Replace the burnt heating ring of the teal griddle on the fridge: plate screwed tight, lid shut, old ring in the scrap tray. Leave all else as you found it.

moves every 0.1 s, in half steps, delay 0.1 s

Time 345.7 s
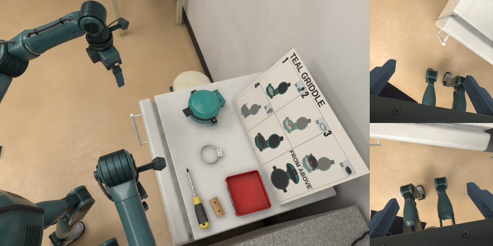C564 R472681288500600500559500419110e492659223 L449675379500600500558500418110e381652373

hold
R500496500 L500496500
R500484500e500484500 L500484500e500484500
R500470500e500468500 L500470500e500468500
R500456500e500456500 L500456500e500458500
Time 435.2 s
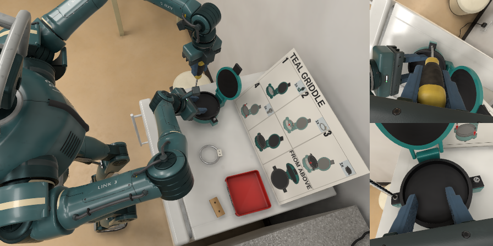C564 R523712373562569538553500415046e498636287 L519678385500600499564501577029e456625425

L506508509502378501500e497482493
L505508510501376503500e497484493
L504508512501376503500e495486497
L502508513501376503500e495486497
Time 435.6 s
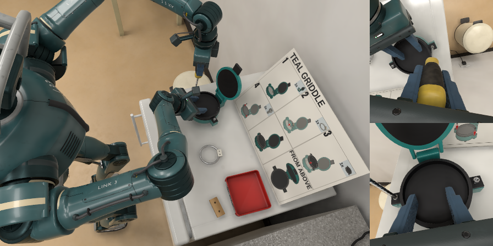C564 R523712373562569538553500415046e498636287 L520678387500600499493501600029e455621424

L498508511502378501500e494484499
L496508510502378501500e491484499
L495508509501378503500e492482497
L496508507499376502500e493482496
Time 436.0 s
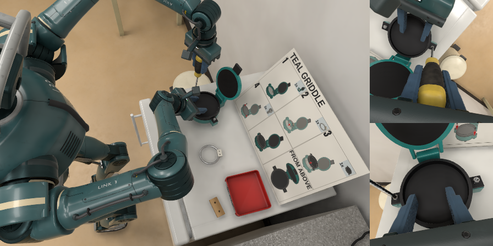C564 R523712373562569538553500415046e498636287 L519678388500600500414500551029e453618424

L494508506499376502500e491478495
L493506503499384502500
L497500501499426502500
L502494501501478503500
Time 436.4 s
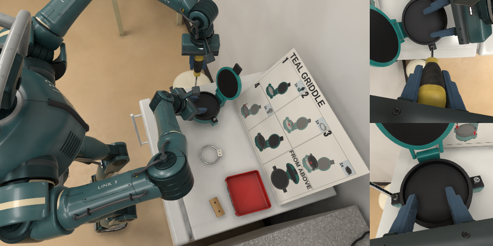C564 R523712373562569538553500415046e498636287 L518678389500600500401500490029e451614423

L504492500501542503500
L507496500500590500500
L510500499498614499500
L511502497500620500500
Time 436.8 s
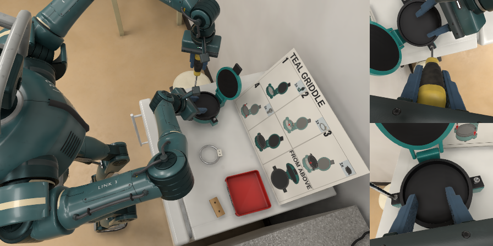C564 R523712373562569538553500415046e498636287 L519677388499600500409500540029e452617423

L510502495501620498500
L509502494501620498500
L506502494500620500500e506514501
L504502493500620500500e504510500
